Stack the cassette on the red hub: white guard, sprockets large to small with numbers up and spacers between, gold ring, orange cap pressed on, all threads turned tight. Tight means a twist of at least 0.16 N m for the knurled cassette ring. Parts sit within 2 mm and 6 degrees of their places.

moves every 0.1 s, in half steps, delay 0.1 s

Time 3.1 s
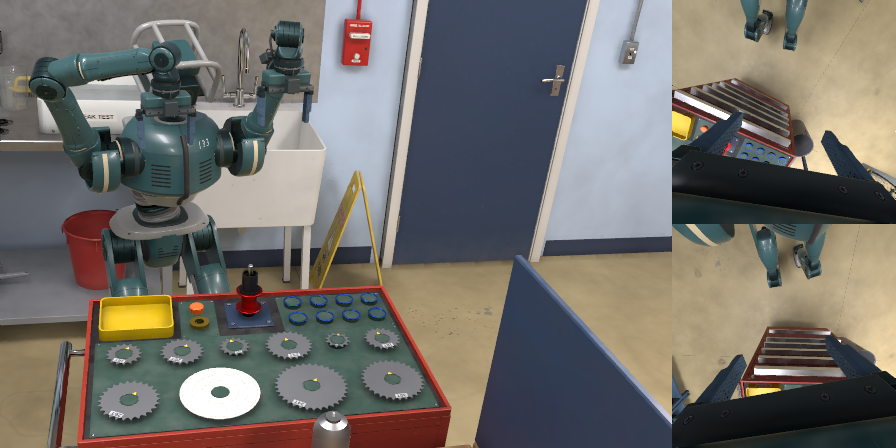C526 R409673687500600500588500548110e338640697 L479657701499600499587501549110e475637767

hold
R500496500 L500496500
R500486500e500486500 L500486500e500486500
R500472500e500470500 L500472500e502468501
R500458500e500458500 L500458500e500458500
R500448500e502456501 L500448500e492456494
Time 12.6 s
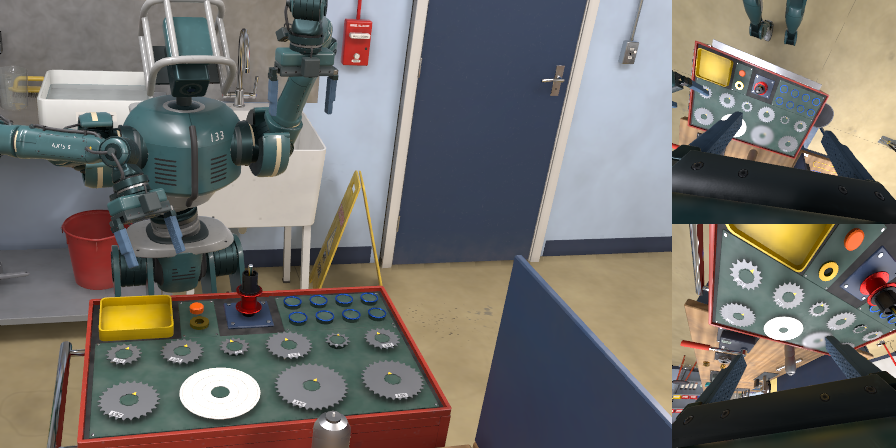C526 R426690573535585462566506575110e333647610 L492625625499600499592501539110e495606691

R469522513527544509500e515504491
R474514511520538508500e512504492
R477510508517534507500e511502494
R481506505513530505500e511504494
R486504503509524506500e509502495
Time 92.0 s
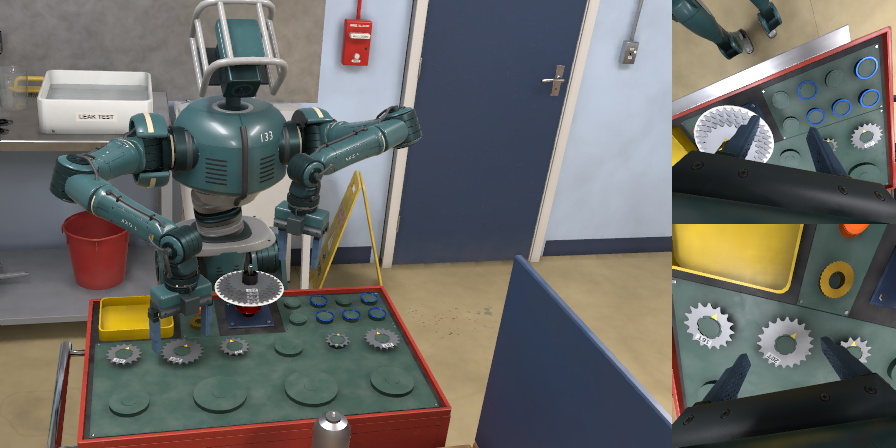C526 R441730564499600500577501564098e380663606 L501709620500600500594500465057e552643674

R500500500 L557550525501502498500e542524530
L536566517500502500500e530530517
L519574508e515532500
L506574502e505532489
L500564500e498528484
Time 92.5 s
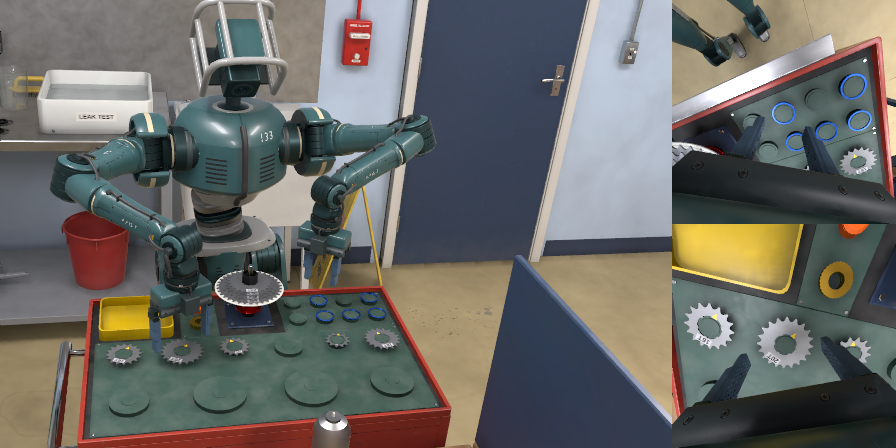C526 R441730564499600500577501564098e380663606 L510726625500600500593500464053e558651678

L500552500
L500536500
L500526500
hold
L500504500
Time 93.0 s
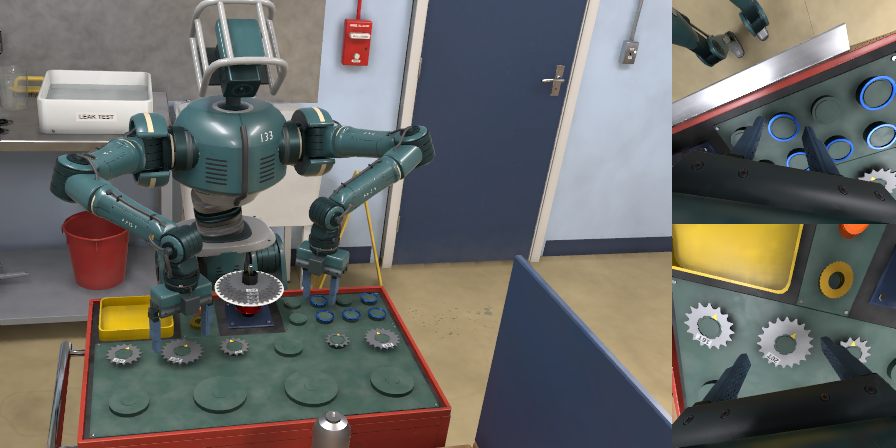C526 R441730564499600500577501564098e380663606 L510735625501600500593500464053e558655676

hold
hold
L500500500500500500479
hold
hold
hold
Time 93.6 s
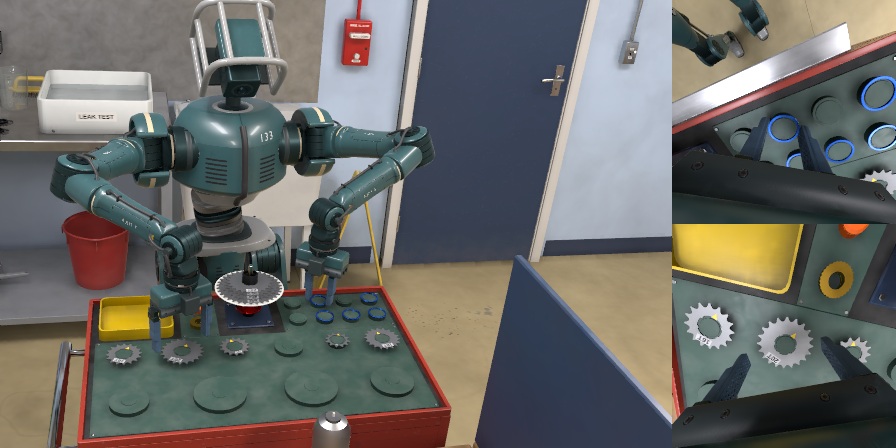C526 R441730564499600500577501564098e380663606 L510735625501600500593500464041e558655676

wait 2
L498490499
L494476498
L487452495
L480430492
L469412485e476456495
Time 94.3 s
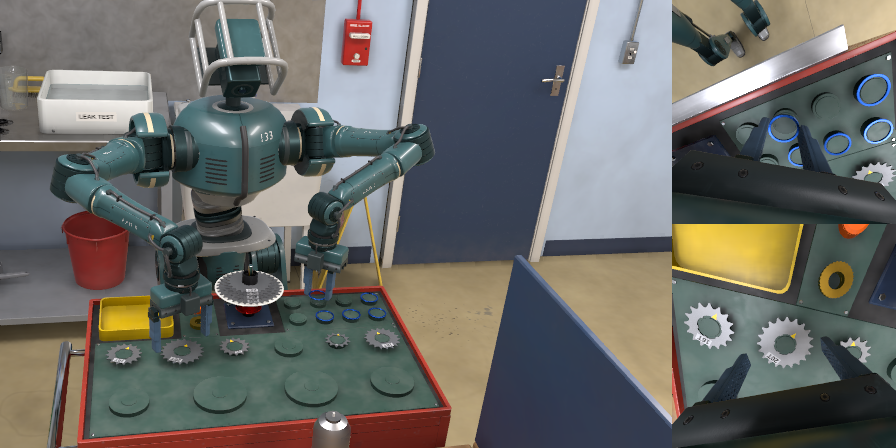C526 R441730564499600500577501564098e380663606 L508728624500600500593500464041e557651676

L464402483e469450492
L454400479e460452486
L441408474e449458477
L425428467
L411454459
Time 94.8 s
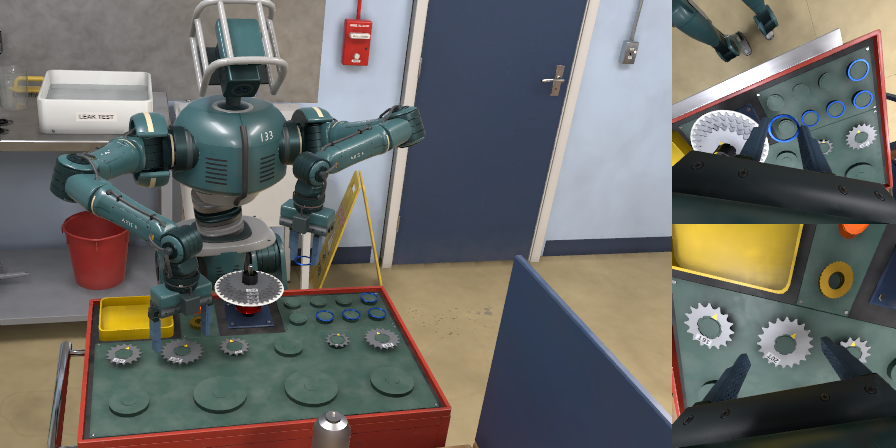C526 R441730564499600500577501564098e380663606 L496703618500600500593500464041e545640671

L403478456
L401498456e411502449
L420518463e426510459
L453542479e457520472
L480552490e485524483
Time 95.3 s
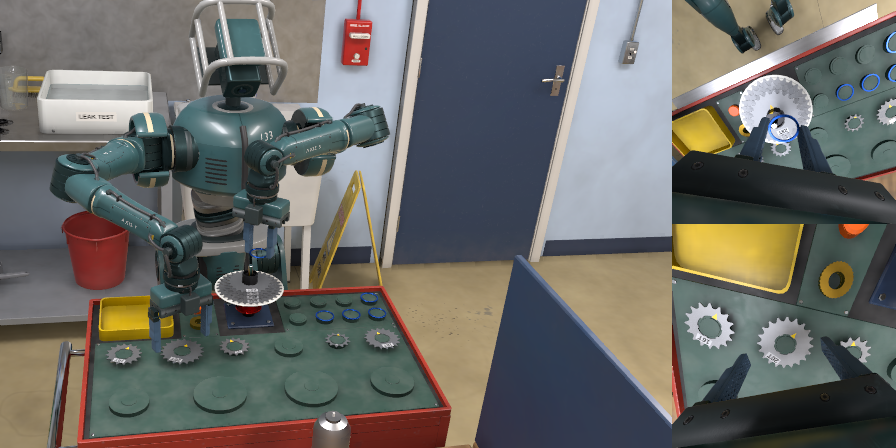C526 R440730564499600500577501564098e380663606 L473701608501600501593499464041e526642659

L495546496e499520491
L500530500e502512494
L502514501
hold
hold
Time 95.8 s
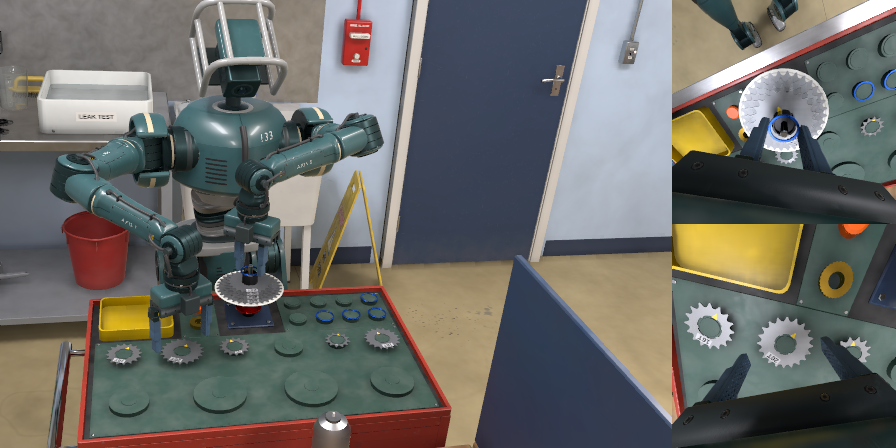C526 R441730564499600500577501564098e380663606 L472710607501600500593499464041e526644657

hold
R502516501501502498500 L500502500
R504530502 L500504500
R502534501 L500506500
R501526498 L500506500
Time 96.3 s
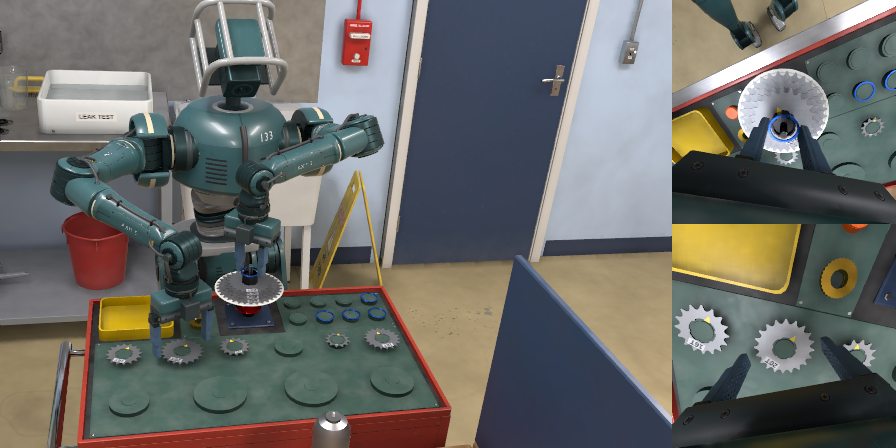C526 R441734564500600500578500563098e380666605 L472711607501600500593500464041e526645657

R500516500 L499504502
L499504502
L500504500
hold
hold
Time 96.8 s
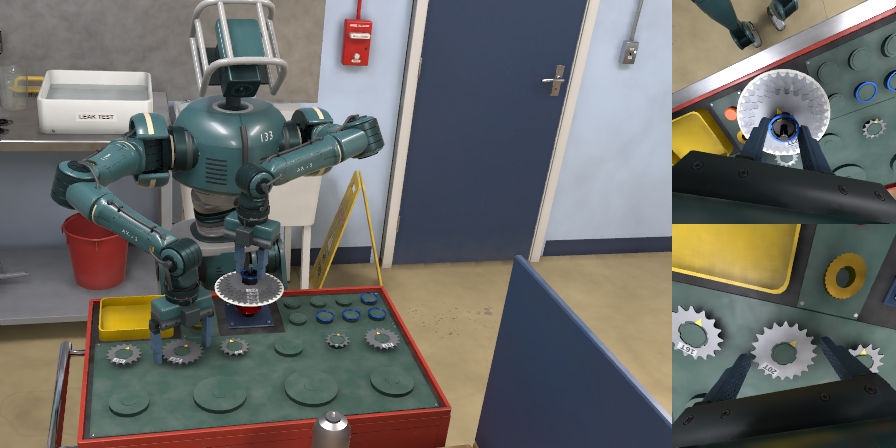C526 R441736564500600500578500563098e380667605 L472712607501600500593500464041e526645657

hold
R500498500 L500510500
R501498498500500500476 L500518500
R501498498 L500522500
L501518498500500500511
L500512500
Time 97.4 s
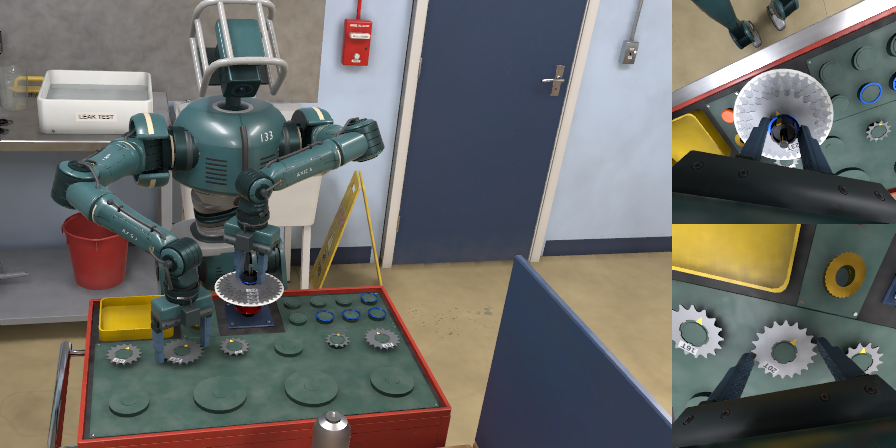C526 R441736564500600500578500563083e380666605 L472716607501600500593500464047e526647656

hold
hold
R499498502 L499500502
R501484503e499486502 L499488502
R506466507500498500500e498478504 L497468501
R512442518500492500500e500468504 L500442500
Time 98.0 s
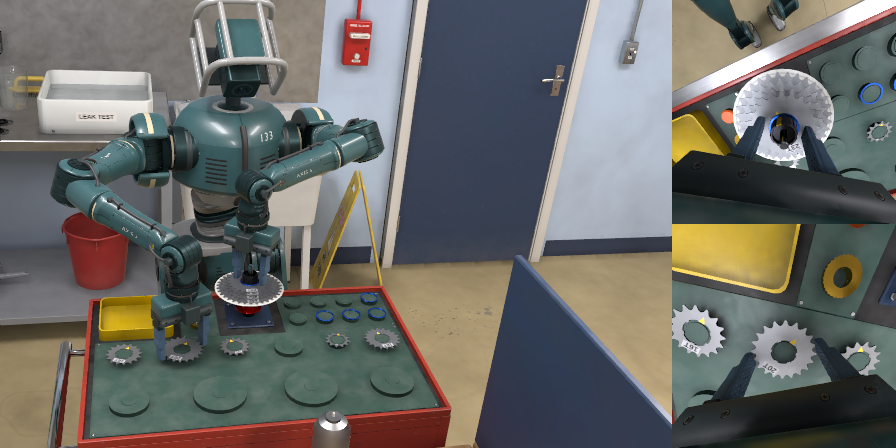C526 R442733565500600500578500563082e380664606 L472713607501600500593500464052e526646657

R519422527500488500500 L506426500
R523408533500488500500 L533432503
R525406538500486500500 L567454506500504500500e543478528
R533408546499484502500 L592476507e561488536
R539416557501480503500 L604492510500504500500e568498539
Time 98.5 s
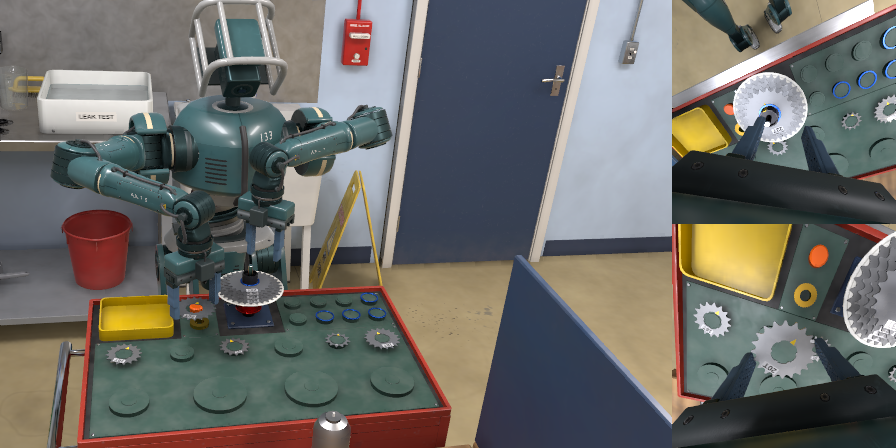C526 R448710574500600500569500572082e381654608 L484699608500600500593500463052e534640663

R549434570502476501500 L608500510500506500500e570506539
R555452578500474500500 L608500510e566508540
R558474586500474500500 L607506509501504498500e560512539
R562490588502474501500 L604514510501504498500e555518540
R560506585502474501500 L598532508500504500500e550524536
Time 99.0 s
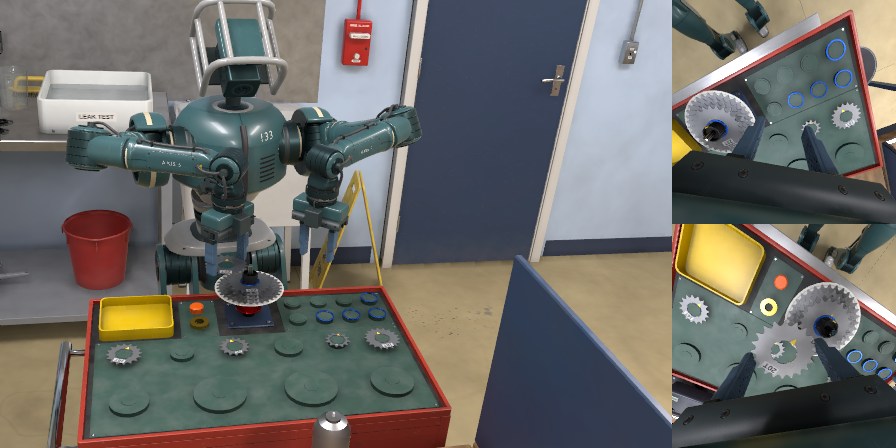C526 R463699595499600500551500586082e389646609 L512700611500600500591500459052e551643674

R553518576500476500500 L590552506500504500500
R534536550500484500500 L569574506
R514550523 L548588504501502498500
R503548503 L525590502e515538500
R498538499 L513582501e509534495
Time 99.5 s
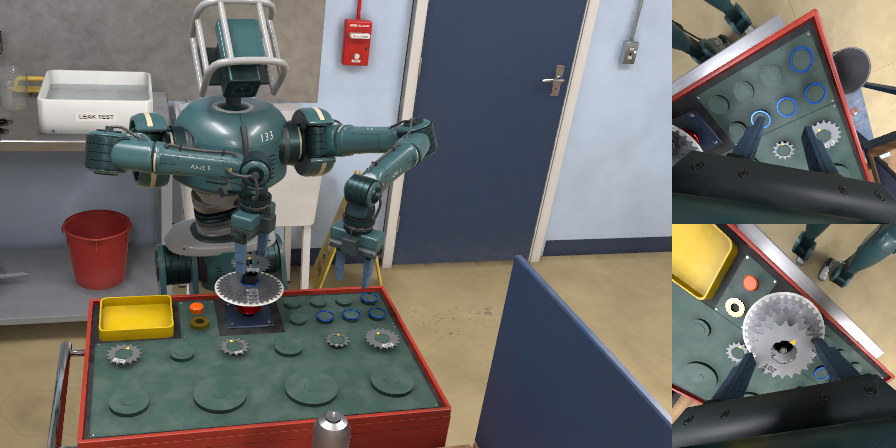C526 R471708606499600500540501592082e396649607 L528719612501600501590500456052e560653679

R498520499 L504562502e504524495
L500540500e502516496
L498518499e501508498
L500506500e500500500
hold
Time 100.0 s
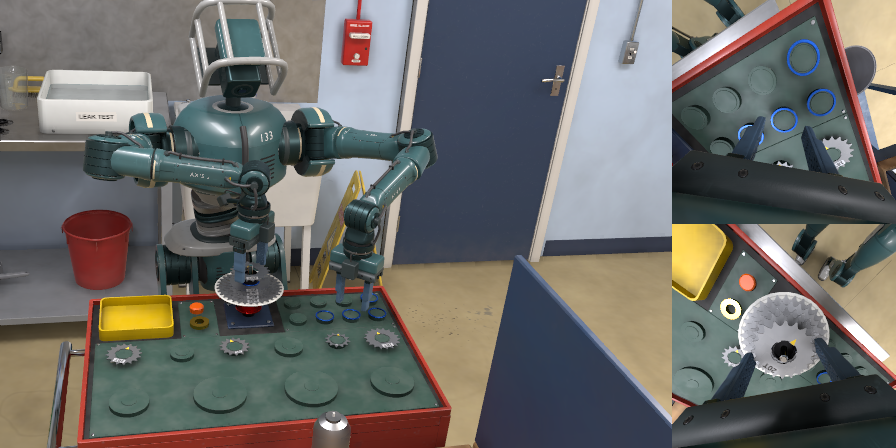C526 R470711606499600500540501592082e396651607 L529729613501600500590499457052e561657678

hold
R500502500 L500514500499500502500
L501530498
R502504501 L501532498
R502506501 L500524500
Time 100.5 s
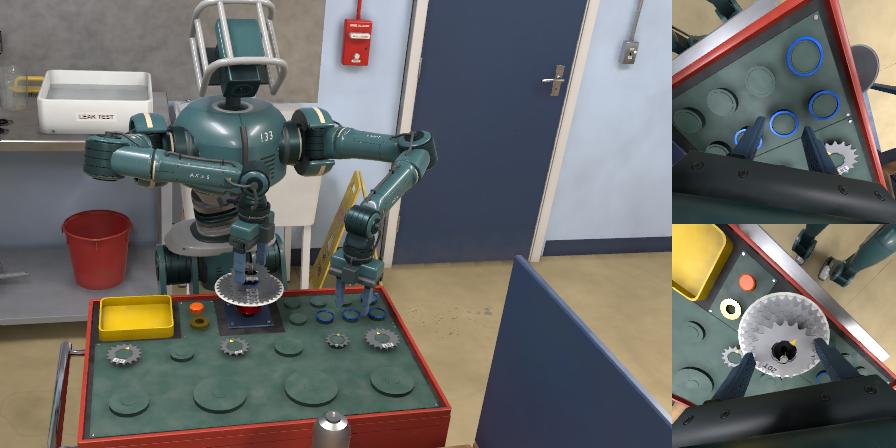C526 R470711606499600500540501592082e396651607 L529734612500600500590500457052e561659677

R501504503 L499514502
hold
hold
R501500498
R499500497
R497500497
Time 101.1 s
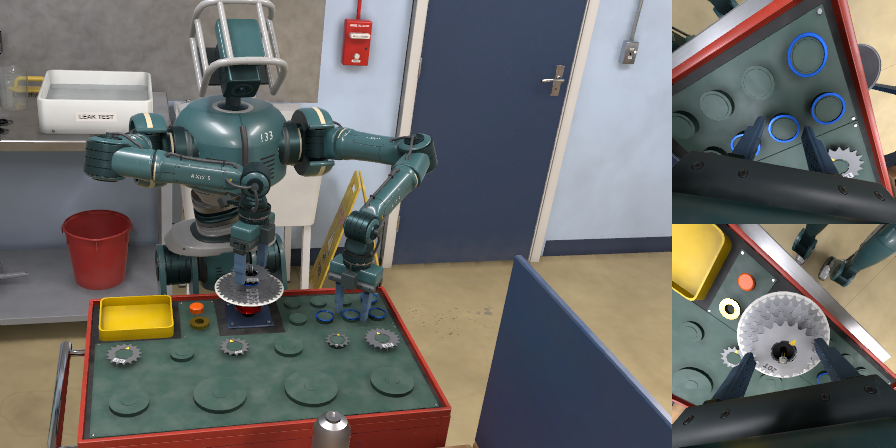C526 R471712606499600500540501592082e396651607 L529736613500600500590500457052e561660677

R496502498
R497500501e499494502
R502500501e501492503
R504500500
R503502499
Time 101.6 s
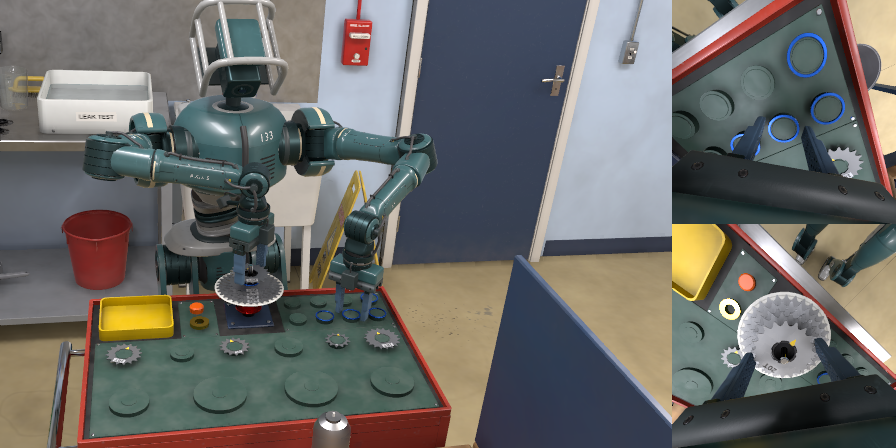C526 R470712606499600500540501592082e396650607 L529735613500600500590500457052e561660677

R500504500
hold
hold
hold
R500506500 L500500500499500502481
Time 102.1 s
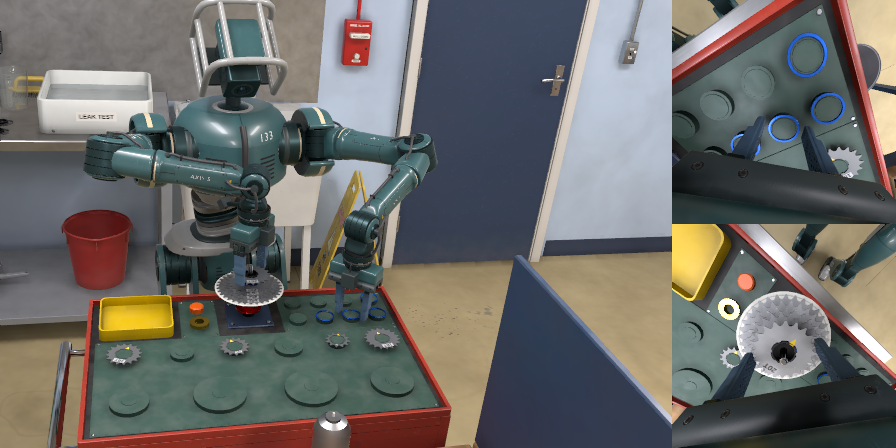C526 R470712606499600500540501592082e396651607 L529735613500600500590500457052e561660677

R500514500
R498518499
R498516499500498500511
R499510502
hold
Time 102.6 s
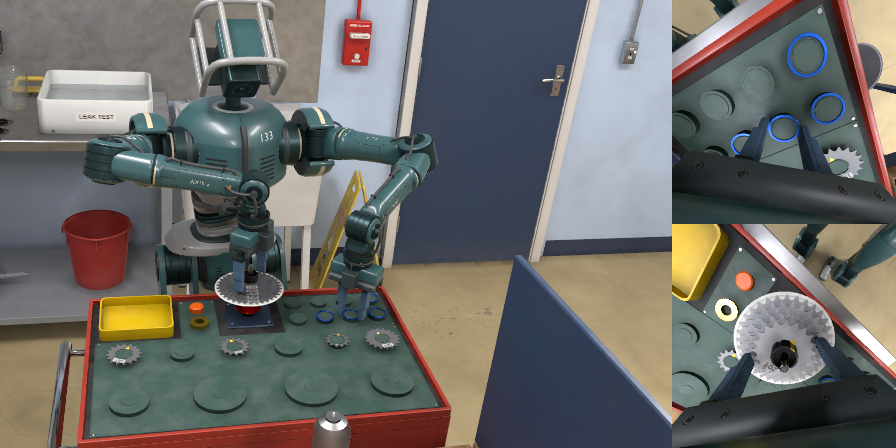C526 R470716606499600500539501592093e396652606 L529735613499600500590501457041e561660677

R500500500
L500498500
L500484500
R500498500500502500500 L500466500
R498484499500504500500 L500440500
R495466496500506500500 L498418499e494460509
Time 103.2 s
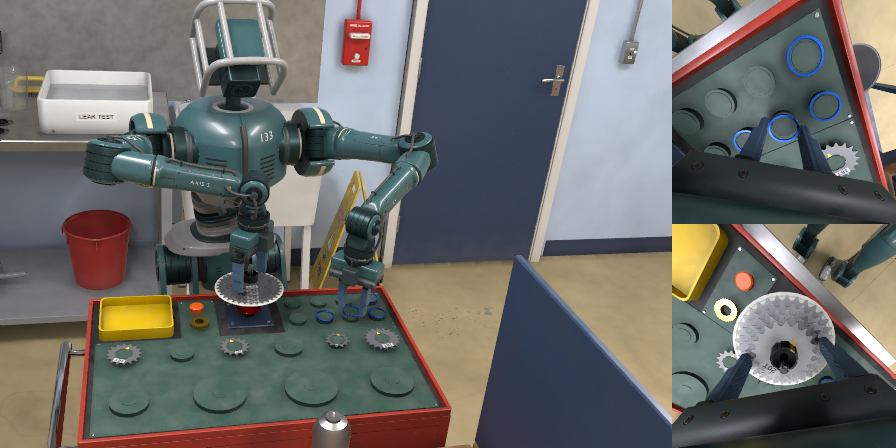C526 R470716606499600500540501592093e396652607 L529731613499600500590501457041e561658679

R481446484500510500500 L494400498501500498500e489452506
R465436470500516500489 L486396498e484452502
R443442453500520500500 L460404497e475456492
R428456438500522500500 L433422494e463460479
R420472431500520500500 L411446492e454468469
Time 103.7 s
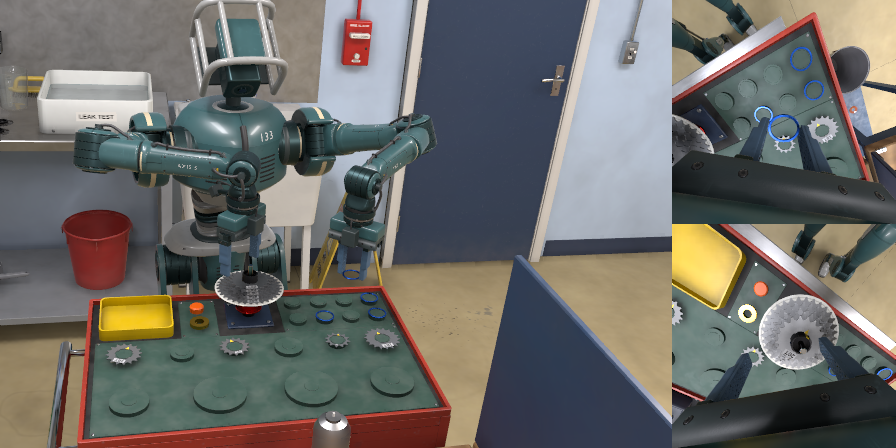C526 R461702598499600500552500585093e385647609 L523705612500600500590500457041e556646678

R416484429500518500500 L398466491e447474461
R415492429499518502500 L392484490e442482457
R415496427499518502500 L390494490e436488455
R417500427500516500500 L390500490e434492456
R415500427500516500500 L389502492e427494455
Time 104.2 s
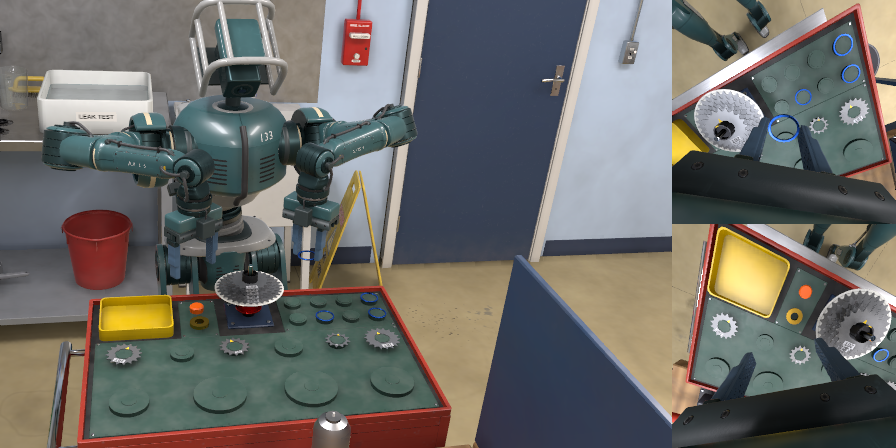C526 R439699579499600500566500575082e370650612 L496699609500600500590500457041e540641666

R415500429500516500500 L393504491500500500500e426498459
R418504430499516502500 L402512492e429504462
R423524434497516501500 L431532494e451514471
R435548443497514501500 L467548497e479518483
R459578464 L492548499
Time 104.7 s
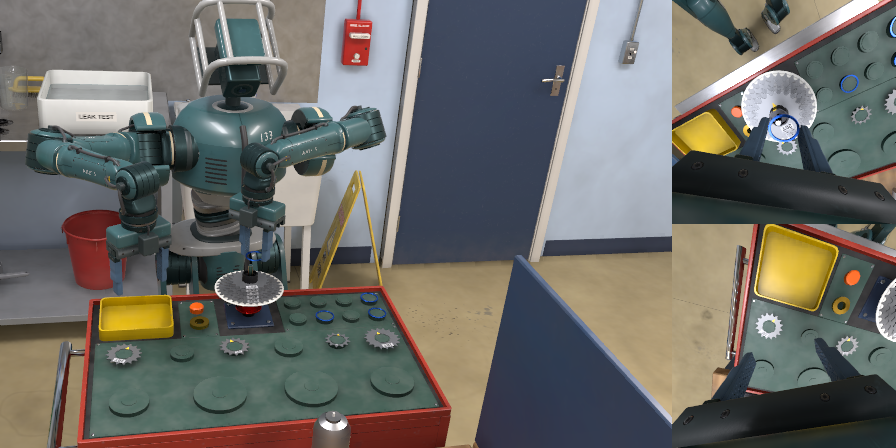C526 R417702561499600500576500565082e363655613 L472703607501600500590499457041e525643658

R484596485500504500500 L498536499
R495600496e493534495 L502522501
R498592499e498528495
R500568500
R502544501
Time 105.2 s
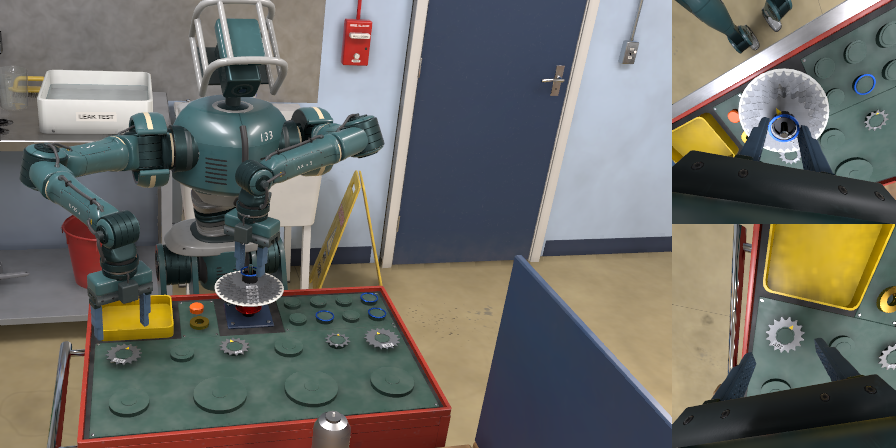C526 R413726558499600500578501563082e362663612 L472710607501600500590500457041e526645657

R502520501
hold
hold
hold
L500502500
L500504500
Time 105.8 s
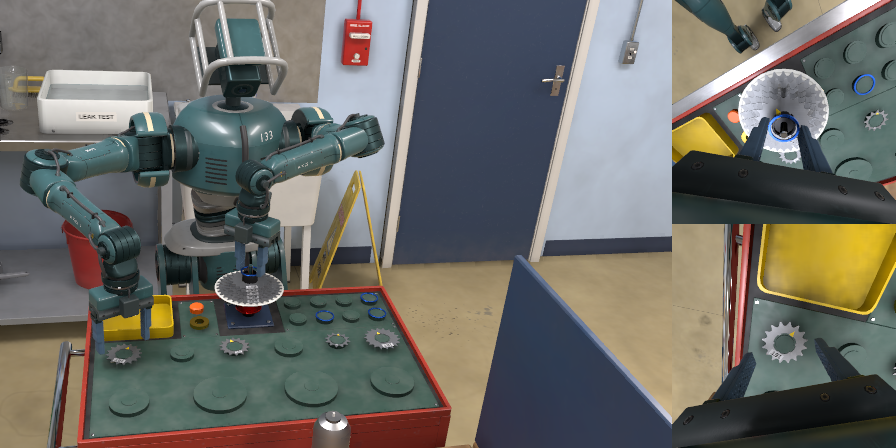C526 R413729558499600500578501563082e362664612 L472710607501600500590500457041e526645657

L500506500
hold
L500504500
L500504500
L500504500
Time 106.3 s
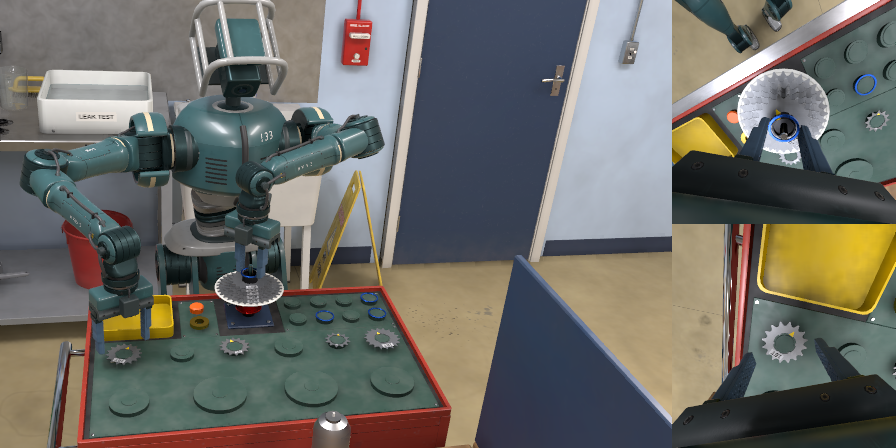C526 R413729558499600500578501563082e362664612 L472711607500600500590500457041e526645657

L500504500
hold
hold
hold
L500506500
L500514500
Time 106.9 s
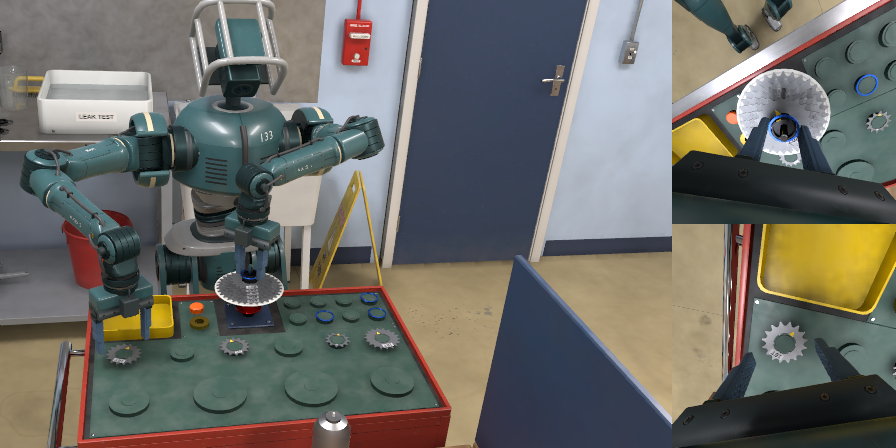C526 R413729558499600500578501563082e362664612 L472712607501600500590500457041e526646657

L500516500
L498514499502500501510
L498508499
L500504500
hold
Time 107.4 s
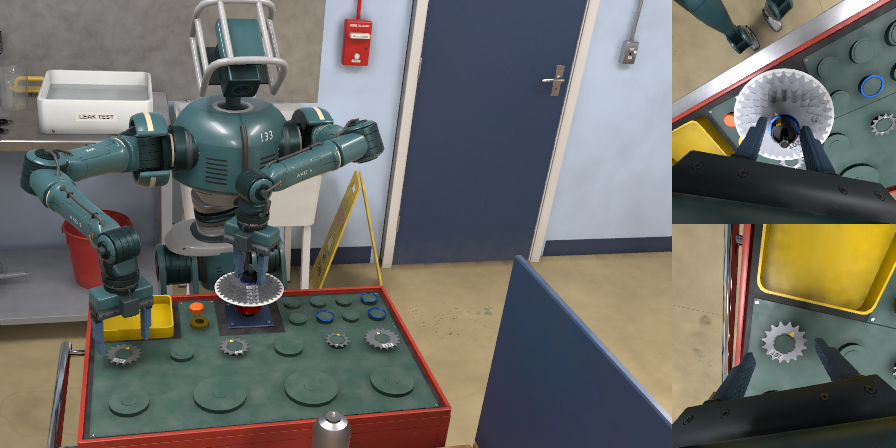C526 R413729558499600500578501563082e362664612 L471715607500600501590500457051e526647656

L500500500
L500486500
L503468499500500500539
L507442499
L519426497e504466517
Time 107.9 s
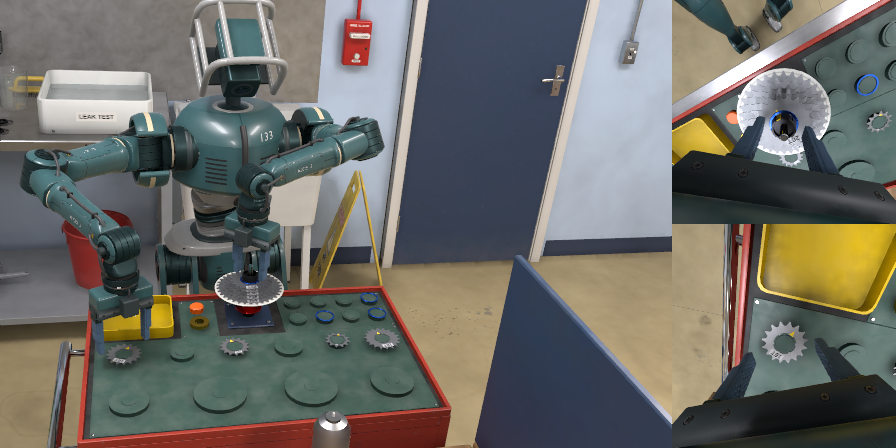C526 R413729558499600500578501563082e362664612 L472708607500600501590500457061e526645657

L549438490e520472521
L581462481500498500500
L600484476500496500500
L607494475500496500500
L607500476501496498500e544510520
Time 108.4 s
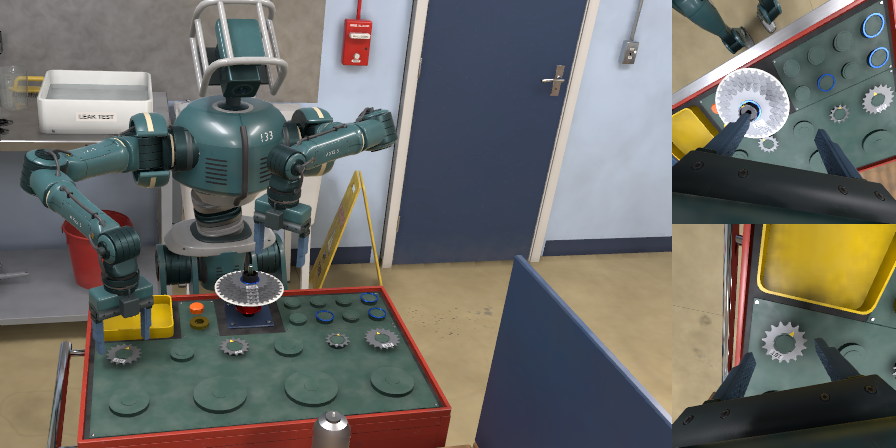C526 R413729558499600500578501563082e362664612 L492699602500600501591500458090e536643663

L609500475499496497500e539508520
L605500476498496499500e533510515
L607500475500496500500e529514514
L607502476e522514509
L607506476501496498500
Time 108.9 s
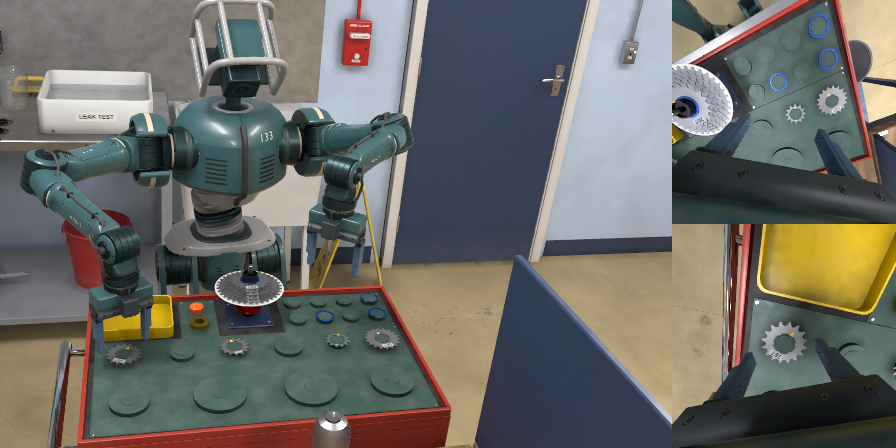C526 R413729558499600500578501563082e362664612 L521699596500600501592500461090e545646667

L598516477
L591530479498496499500
L576548483
L557562487500498500500
L536574491
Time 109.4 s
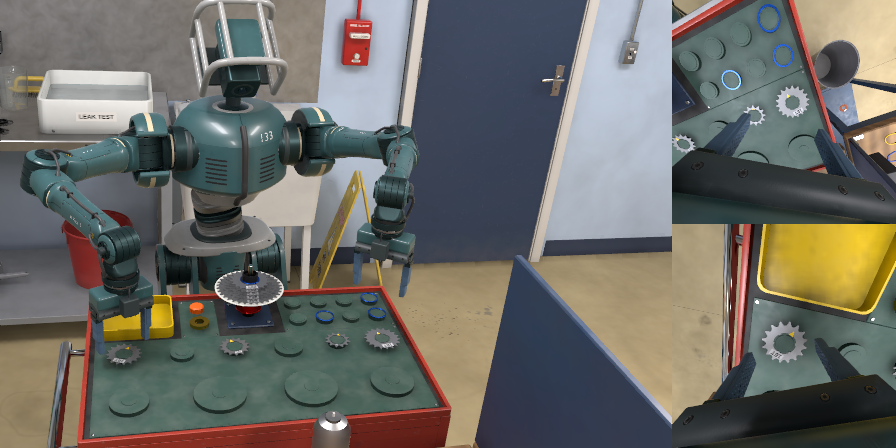C526 R413729558499600500578501563082e362664612 L543709591500600501593500464090e548655666

L517580496e508532497
L504578500
L500576500
L498570499
L501558498
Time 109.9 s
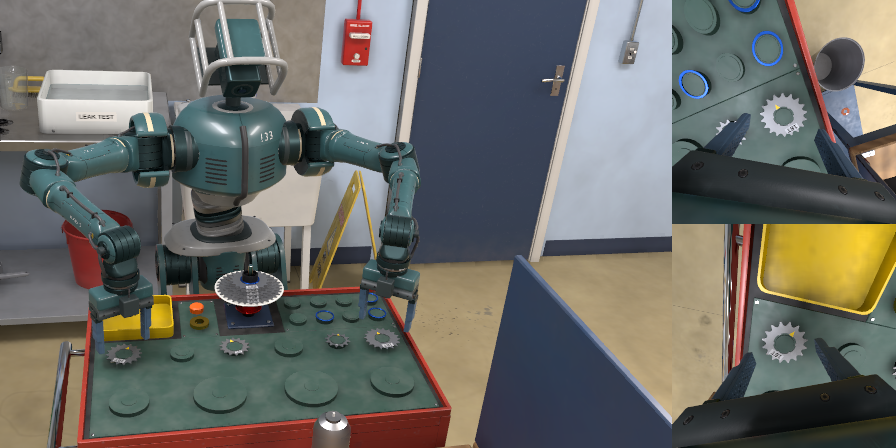C526 R413729558499600500578501563082e362664612 L545729591500600501593500464090e550664665

L500540500
L500526500
L500512500
L500504500
L498500499
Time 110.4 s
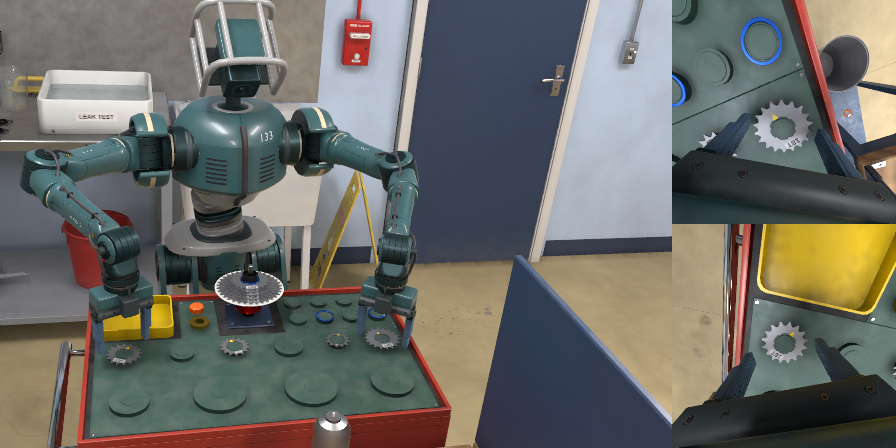C526 R413729558499600500578501563082e362664612 L545735591500600501593500464090e550667664

hold
hold
hold
L497502501500500500476
hold
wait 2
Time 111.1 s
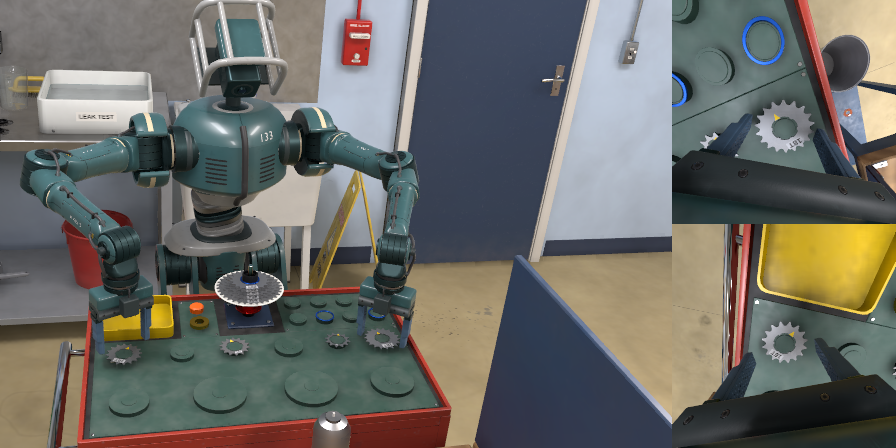C526 R413729558499600500578501563082e362664612 L545736591500600501593500464076e550668664

hold
hold
L500498500
L496486500500500500490
L490470503e499476502
L476450505500502500500
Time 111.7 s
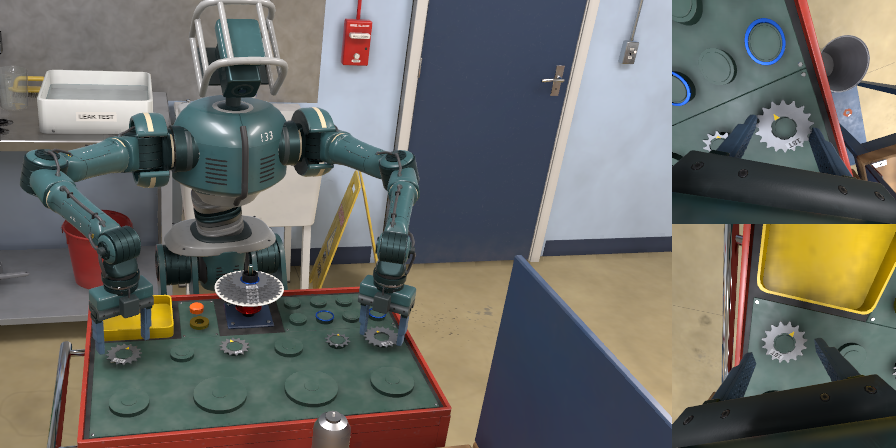C526 R413729558499600500578501563082e362664612 L544733591500600500593500464073e550665665

L459434509
L450420512500504500500
L445414512500506500500
L436416515e485450505
L429424516502504501500e478452500
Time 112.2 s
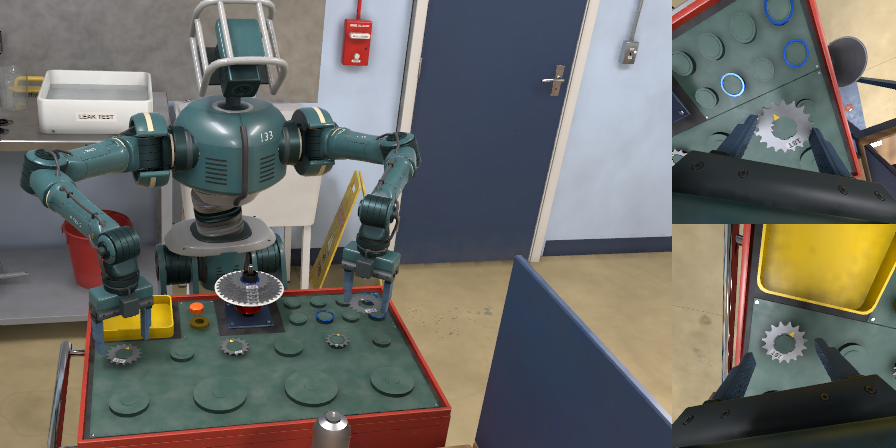C526 R413729558499600500578501563082e362664612 L531713594500600500592500461073e549654667

L419434519502506501500e477458499
L410446520500508500500e474466494
L403462521500508500500e473472493
L398474521500506500500e468476489
L398488523502506501500e465482486
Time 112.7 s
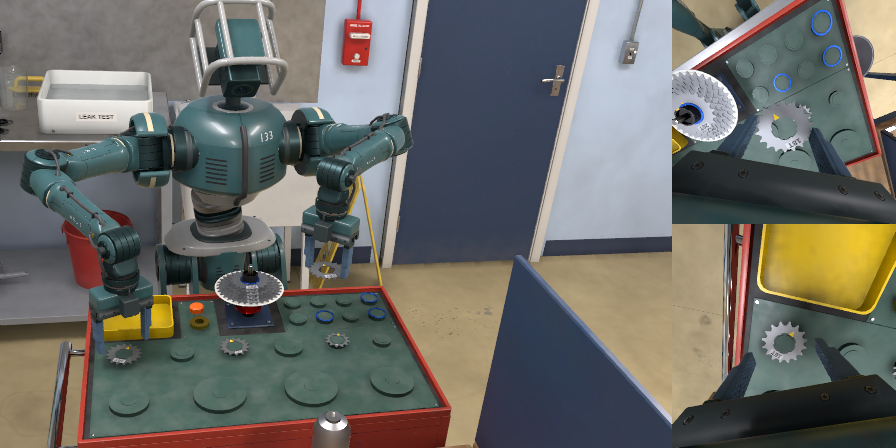C526 R413729558499600500578501563082e362664612 L507700599501600500589499455073e541645665

L396496522502508501500e459486483
L396498522500508500500
L397500525500506500500
L400506524499506502500
L412516520499506502500
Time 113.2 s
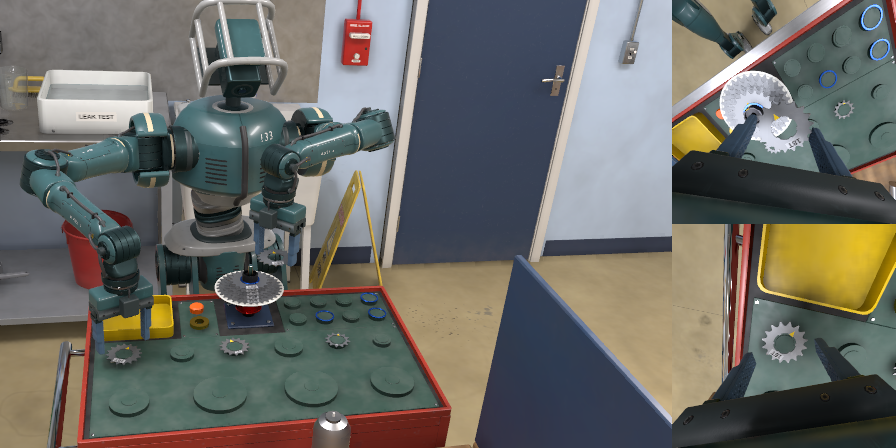C526 R413729558499600500578501563082e362664612 L479699605501600500586499450073e530642660

L443534513e470506483
L472548506e486514488
L493546501e499518491
L500536500e502516494
L503518499e501504498
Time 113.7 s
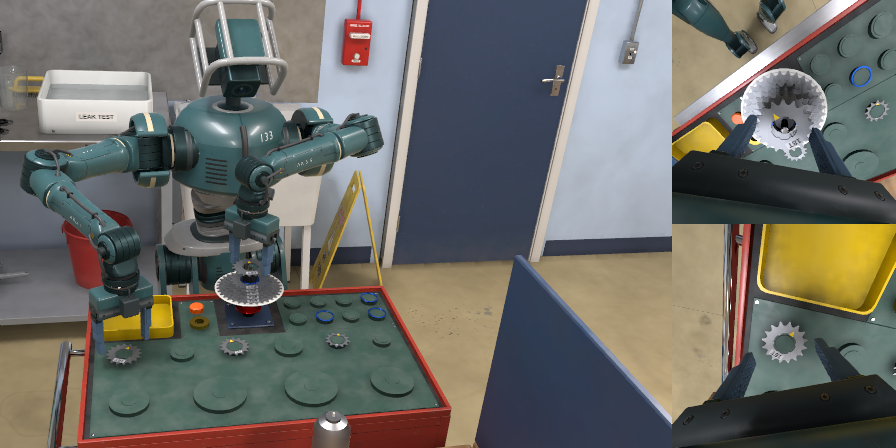C526 R413729558499600500578501563082e362664612 L471709607500600500586500449073e526645657

L502506501500502500500e502500501
L500500500
hold
hold
L500502500
L498504499
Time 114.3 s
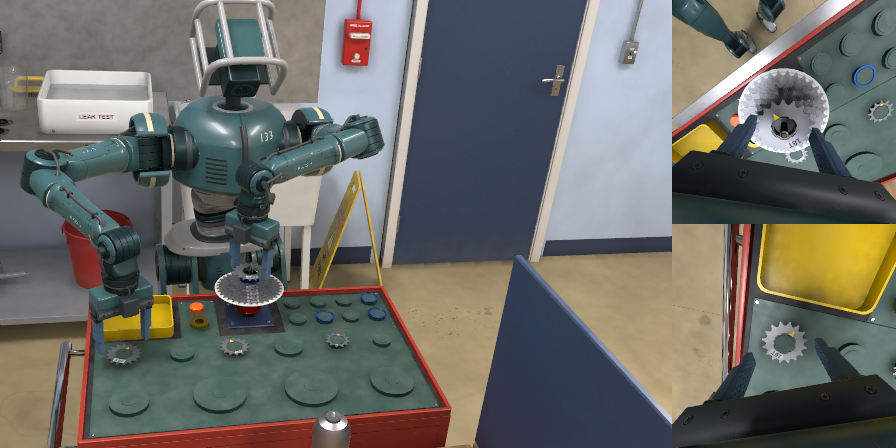C526 R413729558499600500578501563082e362664612 L472710607500600500585500448073e526645657

L498504499
L501504498
L503504499
L505502498
L501502498
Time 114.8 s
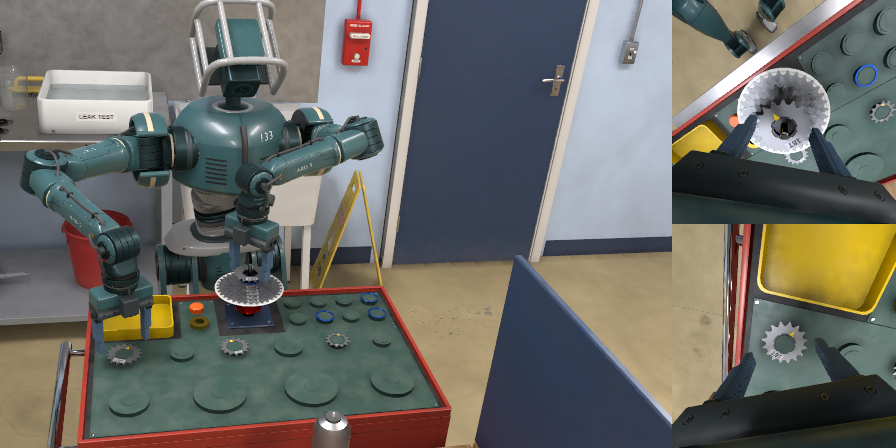C526 R413729558499600500578501563082e362664612 L472711607500600500585500448073e526646657

L496500498
L496500500
L497500503
L498500504
L501500503
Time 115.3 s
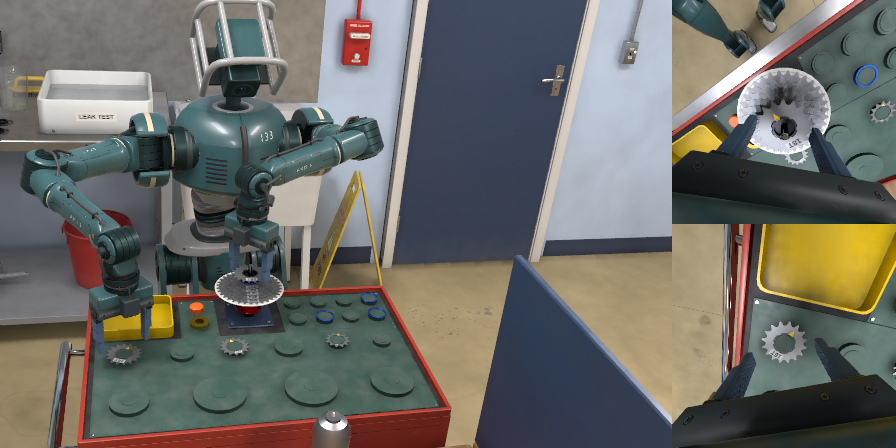C526 R413729558499600500578501563082e362664612 L471711607501600500585499448073e526646657

L500500500
L499502497
hold
L500504500
hold
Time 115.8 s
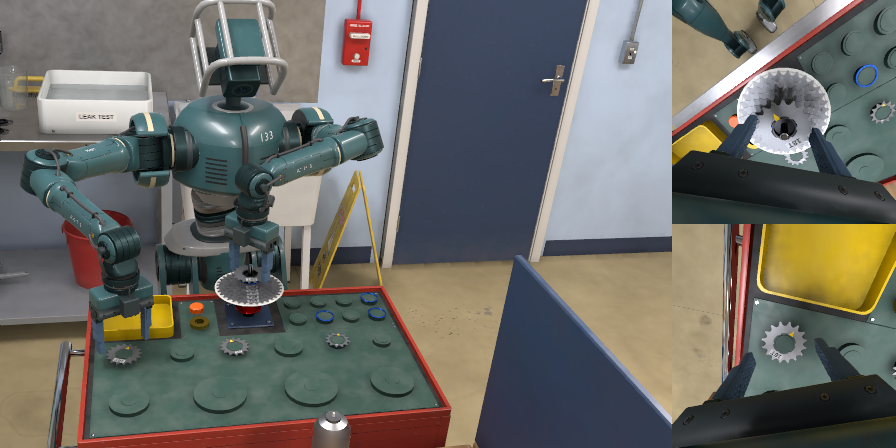C526 R413729558499600500578501563082e362664612 L471712607501600500585500448073e526646656

hold
hold
L500510500
L500518500500500500513
L500514500
hold
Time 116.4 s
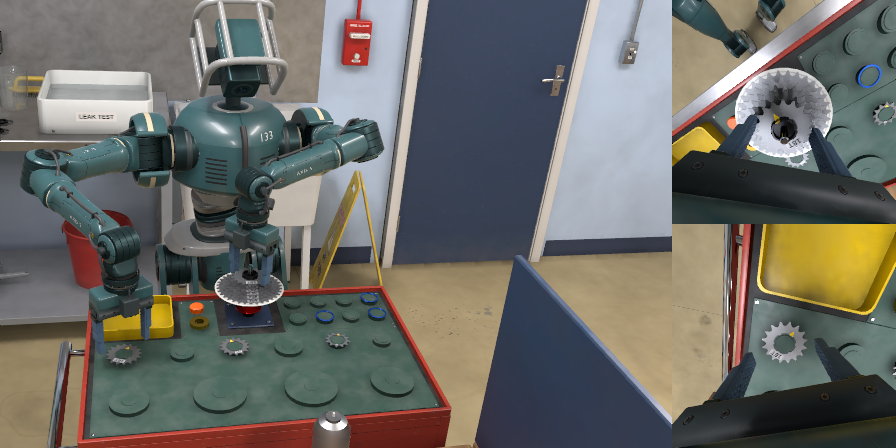C526 R413729558499600500578501563082e362664612 L471714607500600500585500448081e526648656

L500500500
L500498500
L502486501500498500500
L506468500500496500467
L522448500500494500500
